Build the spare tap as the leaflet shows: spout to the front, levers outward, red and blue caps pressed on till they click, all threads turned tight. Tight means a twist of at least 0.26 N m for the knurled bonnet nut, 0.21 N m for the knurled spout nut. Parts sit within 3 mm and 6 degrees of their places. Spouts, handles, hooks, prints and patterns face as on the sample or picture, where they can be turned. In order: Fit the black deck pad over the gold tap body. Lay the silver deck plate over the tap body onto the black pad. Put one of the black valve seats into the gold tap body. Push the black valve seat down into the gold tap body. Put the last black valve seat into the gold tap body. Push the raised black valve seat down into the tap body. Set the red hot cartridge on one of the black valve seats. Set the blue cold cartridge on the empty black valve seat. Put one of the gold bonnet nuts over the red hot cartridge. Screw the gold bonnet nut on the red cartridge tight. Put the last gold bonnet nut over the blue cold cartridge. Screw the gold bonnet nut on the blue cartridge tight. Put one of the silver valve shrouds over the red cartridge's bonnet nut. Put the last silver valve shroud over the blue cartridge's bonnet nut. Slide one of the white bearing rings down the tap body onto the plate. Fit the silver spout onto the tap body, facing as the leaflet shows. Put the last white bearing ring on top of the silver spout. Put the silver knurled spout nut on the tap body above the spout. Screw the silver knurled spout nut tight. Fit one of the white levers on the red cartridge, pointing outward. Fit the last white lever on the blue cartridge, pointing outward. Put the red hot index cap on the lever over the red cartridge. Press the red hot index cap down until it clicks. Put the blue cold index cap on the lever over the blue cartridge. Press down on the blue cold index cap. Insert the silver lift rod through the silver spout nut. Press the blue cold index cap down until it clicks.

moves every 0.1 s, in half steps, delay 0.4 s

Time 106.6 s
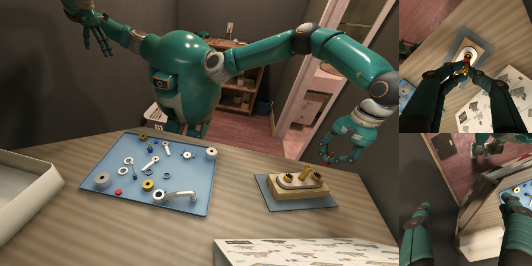C538 R395563459501600499583499444126t500425646i512574647m488574647e354535514 L608598343500599510559508419000t500510646i512489647m488497645e592530410

hold
hold
hold
hold
hold
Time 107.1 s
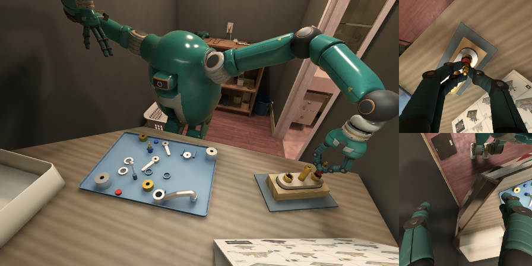C538 R395562460500600499583499444126t500425646i512574647m488574647e354535514 L608607343501599510560508420000t500510646i512489647m488497645e593532409

hold
L500502500498500501500
L498506501494498502500
L498506501
L500504500
L499506498
L499506498
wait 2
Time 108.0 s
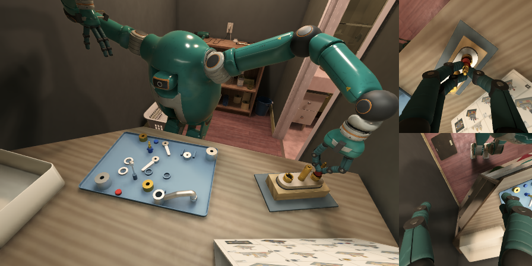C538 R395563460500600499583499444126t500425646i512574647m488574647e354535514 L608608343500600507560506420000t500510646i512489647m488497645e593531410

L500506500t500493497i500510496m500502499
L500510500t500489495i500513494m500506497
L500512500t500488495i500514494
L500514500
L500514500t500490496
hold
